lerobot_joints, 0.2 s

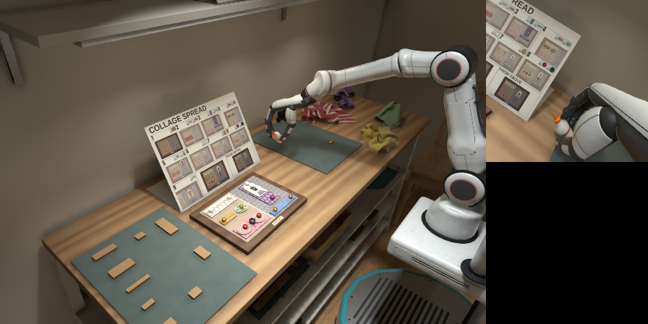R joints 1 18 99 18 28 -30, 736 59 94, 5 14 -99, 99 9 7, 27, tips 21 42 177, 33 89 178, 9 89 178, -14 61 80, -31 59 73. Torso joints 379. Base. Camera 9 1129 790, 54 -64 -54, -75 -66 3
{"j1.pos": 1.1, "j2.pos": 18.1, "j3.pos": 99.0, "j4.pos": 17.9, "j5.pos": 28.3, "j6.pos": -30.2, "grip.pos": 20, "thumb_x.pos": 21.4, "thumb_y.pos": 41.5, "thumb_z.pos": 176.7, "index_x.pos": 33.4, "index_y.pos": 89.5, "index_z.pos": 177.9, "middle_x.pos": 8.8, "middle_y.pos": 89.5, "middle_z.pos": 177.6, "ring_x.pos": -14.2, "ring_y.pos": 60.9, "ring_z.pos": 80.3, "little_x.pos": -31.2, "little_y.pos": 58.7, "little_z.pos": 73.0, "t1.pos": 379.2, "forward.pos": 0.0, "left.pos": 0.0, "turn_left.pos": 0.0}

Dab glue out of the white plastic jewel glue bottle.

{"j1.pos": 7.5, "j2.pos": 21.8, "j3.pos": 95.6, "j4.pos": 34.4, "j5.pos": 35.7, "j6.pos": -46.5, "grip.pos": 9, "thumb_x.pos": 21.8, "thumb_y.pos": 48.5, "thumb_z.pos": 175.0, "index_x.pos": 32.4, "index_y.pos": 86.3, "index_z.pos": 177.5, "middle_x.pos": 8.7, "middle_y.pos": 85.4, "middle_z.pos": 176.0, "ring_x.pos": -14.4, "ring_y.pos": 60.6, "ring_z.pos": 80.3, "little_x.pos": -30.7, "little_y.pos": 58.7, "little_z.pos": 73.0, "t1.pos": 379.2, "forward.pos": 0.0, "left.pos": -0.1, "turn_left.pos": 0.0}
